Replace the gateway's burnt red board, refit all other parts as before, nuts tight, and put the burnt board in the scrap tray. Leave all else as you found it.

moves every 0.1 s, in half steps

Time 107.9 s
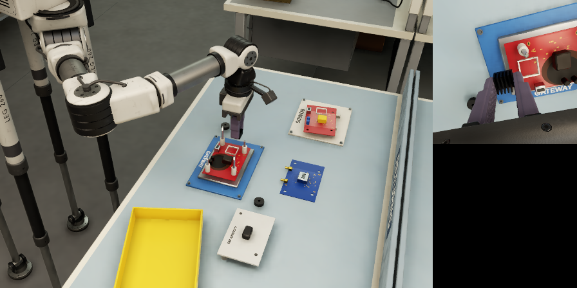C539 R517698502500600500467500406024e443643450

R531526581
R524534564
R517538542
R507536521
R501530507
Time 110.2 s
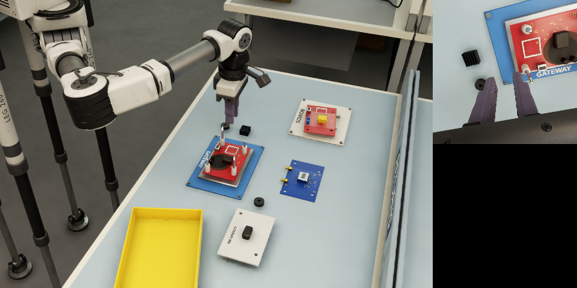C539 R512688503501600500467500406023e440638448

R469502464
R481530479
R493560492e490536493
R500568500
R502554501
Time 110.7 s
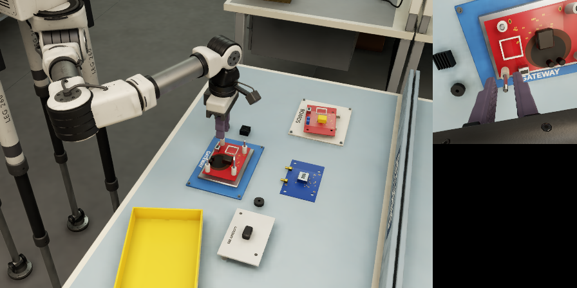C539 R507698498500600500467500406023e433644446

R500530500
hold
hold
hold
R500500500500500500486
hold
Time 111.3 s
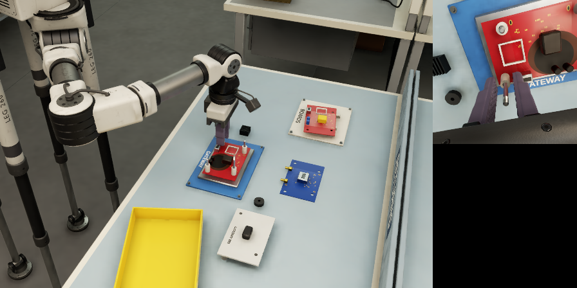C539 R507702498500600500467500406021e433646445

hold
hold
hold
hold
R500486500
R500460500
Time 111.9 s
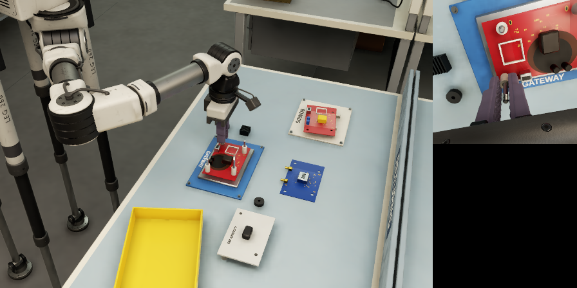C539 R507701498500600500467500406011e433645445

R500436500
R500424500
R495434502
R488462505
R474496512
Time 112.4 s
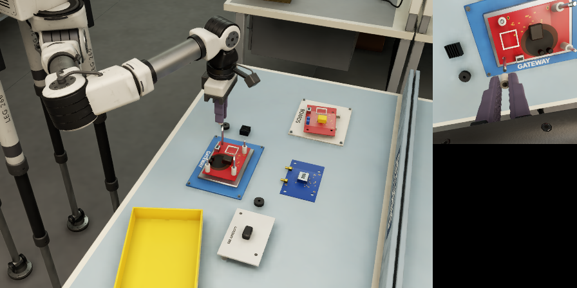C539 R506685499500600500467500406011e433637446

R462526517
R453548521
R450566524e476536490
R456570520e479540492
R469564513e487536495
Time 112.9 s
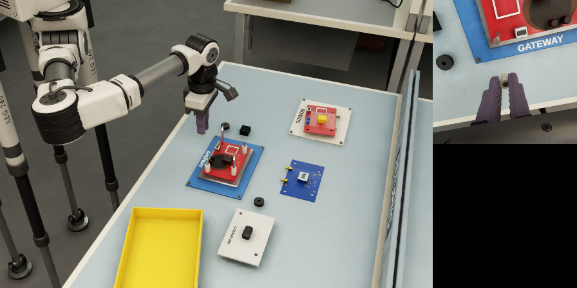C539 R493700504500600500467500406011e426644444

R483552507
R491540504
R499524502
hold
R500502500
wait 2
R500502500500500500511
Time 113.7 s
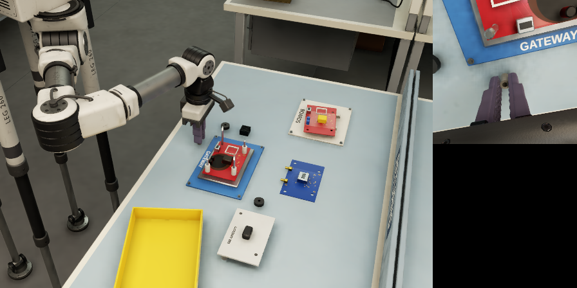C539 R492707505500600500467500406011e425648443

hold
hold
hold
hold
hold
R500492500
